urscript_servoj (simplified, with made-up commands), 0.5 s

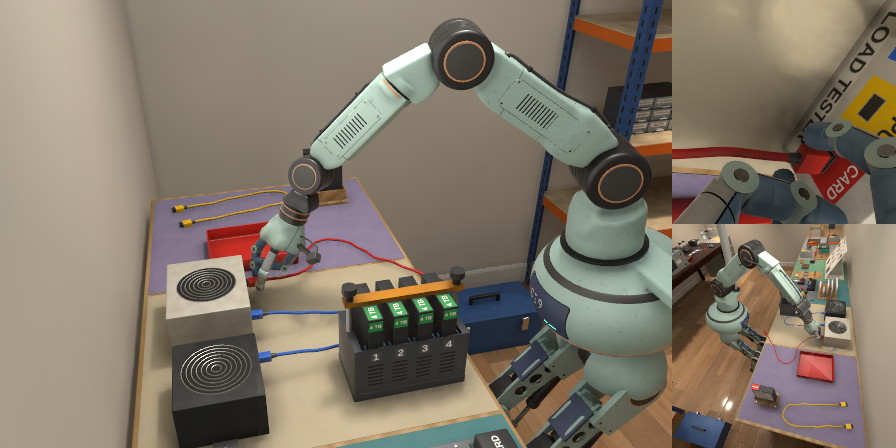R joints 13 39 89 25 20 -37, 624 -126 52, 42 1 -91, 90 3 42, 36, tips 0 29 103, 22 12 147, -22 12 146. Torso joints 239. Base. Camera 688 898 757, -18 -85 -49, -98 22 -2
servoj([0.2335, 0.6724, 1.5592, 0.4348, 0.3530, -0.6394])
rq_move(190)
set_thumb([0.000, 0.029, 0.103])
set_index([0.022, 0.012, 0.147])
set_middle([-0.022, 0.012, 0.146])
set_torso([0.239])
set_base([0.000, 0.000, 0.0000])

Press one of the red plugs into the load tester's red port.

servoj([0.2391, 0.6679, 1.5676, 0.4546, 0.3530, -0.6696])
rq_move(212)
set_thumb([0.000, 0.029, 0.102])
set_index([0.012, 0.006, 0.147])
set_middle([-0.012, 0.007, 0.146])
set_base([0.000, 0.000, 0.0001])
